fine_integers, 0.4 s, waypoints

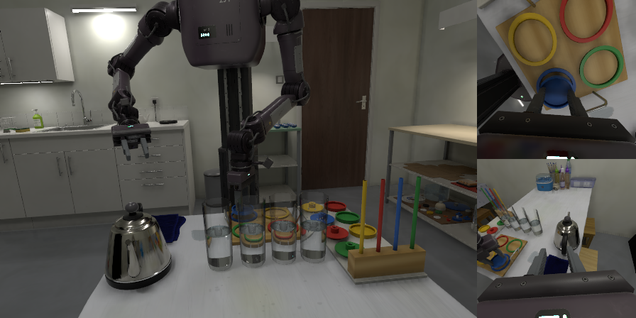R 397 -190 240, 65 54 -53, 64 -77 0, 40. L 291 96 49, 0 0 -100, 98 -21 0, 43. Base. Camera 1125 280 395, -95 -22 -22, -21 98 -4
39748,-18962,23959,-23440,-8455,-13019,3991,29139,9648,4937,24422,19679,16,4346,0,0,0

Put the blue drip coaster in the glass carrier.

39743,-18949,23962,-23465,-8473,-12993,3991,29082,9818,3276,24414,19675,21,5218,-12,13,0
